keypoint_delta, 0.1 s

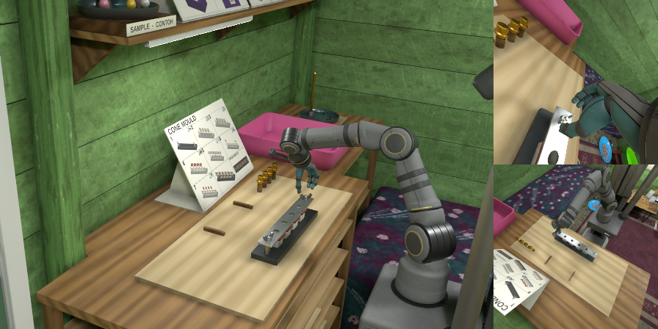R 226 744 1584, 0 100 -1, 69 1 73, 43, tips 12 12 104, 18 67 105, 3 68 105. Base. Camera 854, 2 39 92, 100 -5 0

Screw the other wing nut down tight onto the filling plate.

R500500493516500485481500518t500500500i500500500m500500500 B500500500
